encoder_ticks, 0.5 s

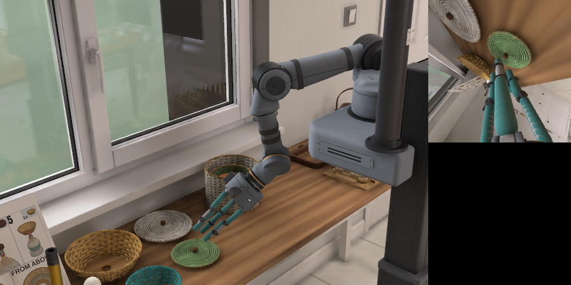R joints 52 -108 92 100 17 -71 108, 423 292 80, 39 64 -66, -33 -58 -75, 32. Torso joints 929. Base. Camera -596 1161 929, 68 -62 -39, -69 -73 -4
2636,822,3096,3187,2244,1236,3279,32,929,0,0,2048

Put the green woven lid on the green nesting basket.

2604,853,3160,3134,2247,1209,3293,32,931,0,0,2048
